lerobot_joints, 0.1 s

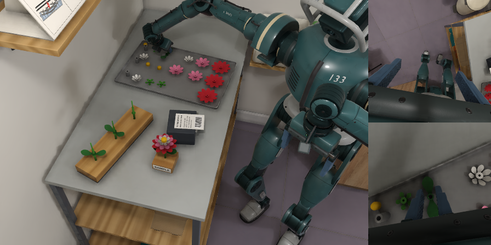R joints 57 93 -110 54 95 -70 -50, 66 -771 41, -56 -14 -82, -24 97 0, 24. L joints 112 38 -77 104 -66 110 -108, 390 147 400, 0 0 -100, 0 -100 0, 110. Torso joints 422. Base. Camera 997 346 1197, -44 -47 -76, -73 68 0
{"right_j1.pos": 57.2, "right_j2.pos": 92.9, "right_j3.pos": -109.6, "right_j4.pos": 54.0, "right_j5.pos": 94.5, "right_j6.pos": -70.2, "right_j7.pos": -49.8, "right_grip.pos": 22, "left_j1.pos": 111.8, "left_j2.pos": 38.3, "left_j3.pos": -77.3, "left_j4.pos": 103.8, "left_j5.pos": -65.8, "left_j6.pos": 110.3, "left_j7.pos": -108.2, "left_grip.pos": 100, "t1.pos": 421.9, "forward.pos": 0.0, "left.pos": 0.0, "turn_left.pos": 0.0}

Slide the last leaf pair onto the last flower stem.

{"right_j1.pos": 55.0, "right_j2.pos": 89.8, "right_j3.pos": -111.7, "right_j4.pos": 50.7, "right_j5.pos": 98.3, "right_j6.pos": -67.5, "right_j7.pos": -50.6, "right_grip.pos": 22, "left_j1.pos": 111.8, "left_j2.pos": 38.4, "left_j3.pos": -77.3, "left_j4.pos": 103.8, "left_j5.pos": -65.8, "left_j6.pos": 110.3, "left_j7.pos": -108.1, "left_grip.pos": 100, "t1.pos": 422.0, "forward.pos": 0.0, "left.pos": 0.0, "turn_left.pos": 0.0}
